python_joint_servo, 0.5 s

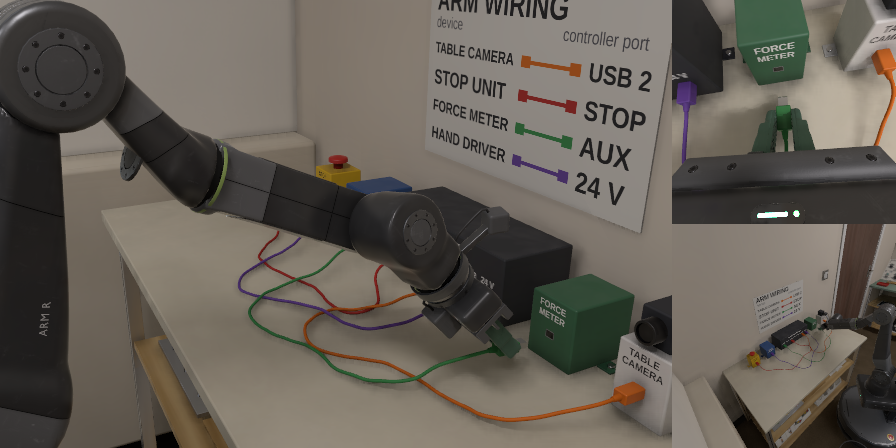R joints 35 23 92 -13 24 18, 485 -404 49, 48 -46 -75, -69 -73 0, 17. Torso joints 185. Base. Camera -271 -520 473, 86 38 -35, 41 -91 0
arm.servo_j([0.616, 0.401, 1.608, -0.229, 0.419, 0.319])
arm.gripper.move(0.017)
torso.move(0.185)
base.move(0.000, 0.000, 0.000)

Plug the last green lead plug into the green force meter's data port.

arm.servo_j([0.638, 0.435, 1.537, -0.059, 0.444, 0.087])
arm.gripper.move(0.000)
